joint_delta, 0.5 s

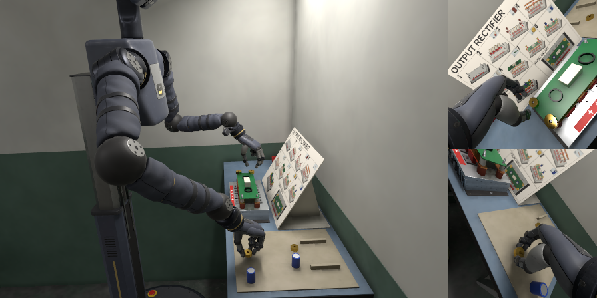R joints 29 63 -80 99 23 -19 37, 404 -277 884, 0 -1 -100, 83 55 -1, 17, tips 15 30 124, 24 62 126, 6 63 126, -10 40 61, -21 40 55. L joints -1 31 -21 115 20 -64 14, 451 197 980, 1 1 -100, -95 30 0, 29, tips 14 -25 124, 24 -69 125, 6 -69 125, -10 -40 66, -22 -39 60. Torso joints 923. Base. Camera 369 -1039 1475, -3 95 -32, 100 2 -4

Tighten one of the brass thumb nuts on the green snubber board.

R668401403570625383379485t502514495i499493498m500493497r500500497l500501497 L497488487502487502501501t500500500m500501500r500500500l500500500 T501 B500500500
